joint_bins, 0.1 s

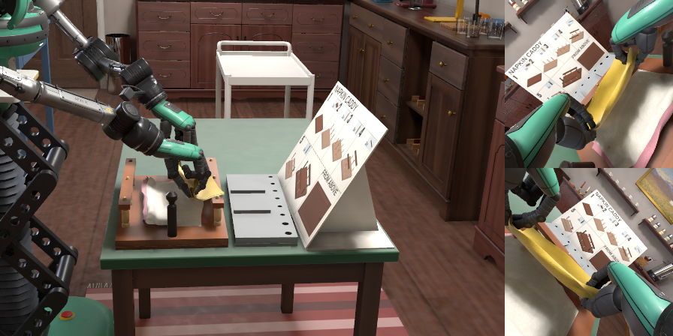R joints 12 78 -45 114 9 -26 60, 432 -323 857, 27 -4 -96, 93 26 25, 0, tips 14 35 125, 20 48 121, 5 49 120, -10 38 59, -21 37 55. L joints 41 6 -71 92 9 -75 54, 405 -136 864, 2 -2 -100, -94 35 -3, 0, tips 12 -35 125, 21 -48 121, 4 -49 120, -10 -38 58, -21 -37 55. Torso joints 324. Base. Camera 365 -1682 1406, 13 93 -34, 99 -13 3

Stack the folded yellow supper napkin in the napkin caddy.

125 129 129 129 124 128 132 0 128 128 128 128 128 128 128 128 128 128 128 128 128 128 128 127 128 127 129 126 128 129 0 128 128 128 128 128 128 128 128 128 128 128 128 128 128 128 128 128 128 128
